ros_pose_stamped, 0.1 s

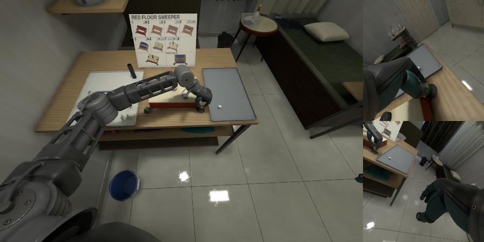R 451 -408 1076, 0 0 -100, 95 30 0, 36, tips 15 21 124, 24 72 126, 6 72 125, -10 41 66. L 620 124 894, 0 -1 -100, -52 86 -1, 5, tips 15 -32 124, 16 -60 126, 6 -44 66, -10 -41 59. Base. Head 29 61. Camera 217 32 1443, 42 23 -88, 49 -87 0
right_pose: {position: {x: 0.4510, y: -0.4083, z: 1.0763}, orientation: {x: -0.591, y: -0.807, z: -0.002, w: 0.001}}
right_gripper: {position: 0.0359}
right_thumb: {thumb_x: 0.0151, thumb_y: 0.0214, thumb_z: 0.1241}
right_index: {index_x: 0.0240, index_y: 0.0724, index_z: 0.1257}
right_middle: {middle_x: 0.0059, middle_y: 0.0723, middle_z: 0.1253}
right_ring: {ring_x: -0.0099, ring_y: 0.0406, ring_z: 0.0656}
left_pose: {position: {x: 0.6195, y: 0.1240, z: 0.8938}, orientation: {x: 0.268, y: -0.963, z: 0.005, w: 0.001}}
left_gripper: {position: 0.0048}
left_thumb: {thumb_x: 0.0149, thumb_y: -0.0319, thumb_z: 0.1240}
left_index: {index_x: 0.0160, index_y: -0.0596, index_z: 0.1256}
left_middle: {middle_x: 0.0065, middle_y: -0.0438, middle_z: 0.0664}
left_ring: {ring_x: -0.0101, ring_y: -0.0414, ring_z: 0.0587}
base: {forward: 0.0000, left: 0.0000, turn_left: 0.000}
head: {pan: 0.509, tilt: 1.071}

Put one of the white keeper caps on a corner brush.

right_pose: {position: {x: 0.4509, y: -0.4082, z: 1.0762}, orientation: {x: -0.591, y: -0.806, z: -0.002, w: 0.001}}
right_gripper: {position: 0.0362}
right_thumb: {thumb_x: 0.0147, thumb_y: 0.0207, thumb_z: 0.1243}
right_index: {index_x: 0.0240, index_y: 0.0723, index_z: 0.1257}
right_middle: {middle_x: 0.0060, middle_y: 0.0728, middle_z: 0.1254}
right_ring: {ring_x: -0.0099, ring_y: 0.0405, ring_z: 0.0651}
left_pose: {position: {x: 0.6195, y: 0.1240, z: 0.8899}, orientation: {x: 0.268, y: -0.963, z: 0.005, w: 0.001}}
left_gripper: {position: 0.0000}
left_thumb: {thumb_x: 0.0169, thumb_y: -0.0379, thumb_z: 0.1230}
left_index: {index_x: 0.0168, index_y: -0.0535, index_z: 0.1239}
left_middle: {middle_x: 0.0065, middle_y: -0.0448, middle_z: 0.0654}
left_ring: {ring_x: -0.0102, ring_y: -0.0424, ring_z: 0.0577}
